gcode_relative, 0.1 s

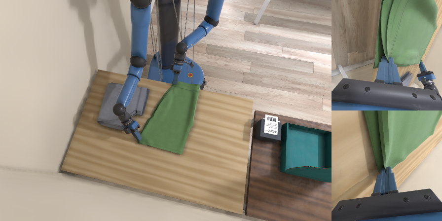R 620 -477 27, 70 18 -69, 44 65 61, 2. L 347 -130 24, 59 -40 -69, 58 -39 72, 3. Base. Camera 928 -396 1280, -31 10 -94, 36 93 -2

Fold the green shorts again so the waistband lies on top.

T1 G91 G1 X0.5 Y-0.1 Z1.1 A0.0 B0.0 C0.0 S18.0
T2 G91 G1 X0.6 Y-1.3 Z1.9 A0.0 B0.0 C0.0 S18.2
